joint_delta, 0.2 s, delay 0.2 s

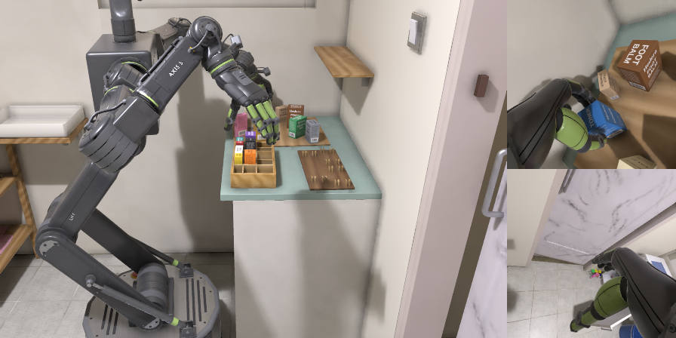R joints 142 96 -101 130 75 -111 61, 318 -443 344, -1 -1 -100, 79 -62 0, 96, tips 15 -12 123, 21 106 124, 4 106 125, -13 107 122, -28 104 102. L joints 102 70 -121 101 50 -63 88, 501 454 105, 0 1 -100, -74 -67 -1, 55, tips 15 -12 124, 24 -81 126, 7 -82 126, -10 -40 66, -22 -39 60. Torso joints 408. Base. Camera 187 -1338 708, 13 88 -45, 99 -15 0

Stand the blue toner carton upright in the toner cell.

Rt500500500 L499500500500499501501482t501491500i497509500m497509500r500500501l500500500 B500500500
